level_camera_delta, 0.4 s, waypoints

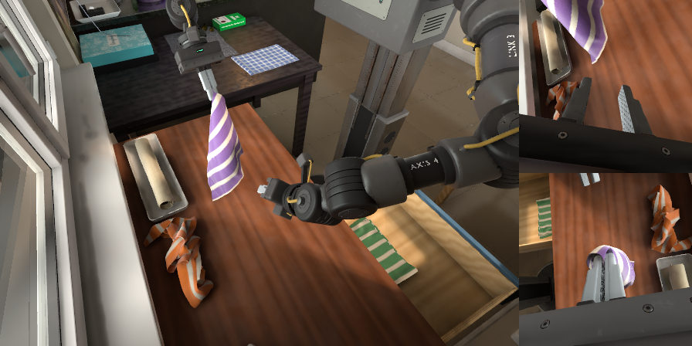R -125 436 645, 31 78 -54, -86 0 -51, 2. L 19 579 432, -42 66 62, 82 57 -5, 35. Camera 1606, -1 76 65, 100 1 0

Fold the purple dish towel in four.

R499499500500500500498 L508524499515481477500
